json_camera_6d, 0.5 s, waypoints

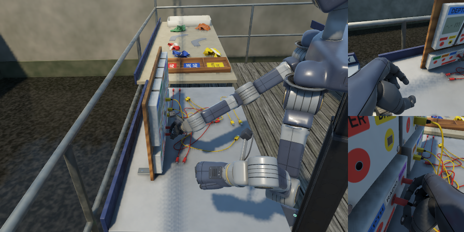R -21 101 1249, -53 70 49, 4 -56 83, 0, tips 14 37 105, 20 60 108, 7 43 68, -9 40 60, -21 39 55. L 108 180 775, 7 34 94, 99 6 -10, 15, tips 15 -26 124, 15 -68 126, 7 -43 74, -10 -40 66, -22 -39 59. Base. Camera 809, -3 -85 -53
{"right": {"position": [-0.021, 0.101, 1.249], "rotation": [-0.849, -0.454, -0.268, 0.036, -0.557, 0.830], "gripper": 0.000, "thumb": [0.014, 0.037, 0.105], "index": [0.020, 0.060, 0.108], "middle": [0.007, 0.043, 0.068], "ring": [-0.009, 0.040, 0.060], "little": [-0.021, 0.039, 0.055]}, "left": {"position": [0.108, 0.180, 0.775], "rotation": [0.091, -0.937, 0.337, 0.993, 0.061, -0.098], "gripper": 0.015, "thumb": [0.015, -0.026, 0.124], "index": [0.015, -0.068, 0.126], "middle": [0.007, -0.043, 0.074], "ring": [-0.010, -0.040, 0.066], "little": [-0.022, -0.039, 0.059]}, "base": [0.000, 0.000, 0.000]}

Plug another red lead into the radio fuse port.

{"right": {"position": [-0.030, 0.100, 1.245], "rotation": [-0.847, -0.455, -0.275, 0.028, -0.555, 0.832], "gripper": 0.000, "thumb": [0.020, 0.053, 0.096], "index": [0.022, 0.042, 0.097], "middle": [0.007, 0.044, 0.063], "ring": [-0.010, 0.041, 0.057], "little": [-0.021, 0.041, 0.052]}, "left": {"position": [0.107, 0.181, 0.775], "rotation": [0.090, -0.937, 0.337, 0.993, 0.060, -0.099], "gripper": 0.015, "thumb": [0.015, -0.026, 0.125], "index": [0.015, -0.067, 0.126], "middle": [0.007, -0.043, 0.074], "ring": [-0.010, -0.040, 0.066], "little": [-0.021, -0.040, 0.058]}, "base": [0.000, 0.000, 0.000]}
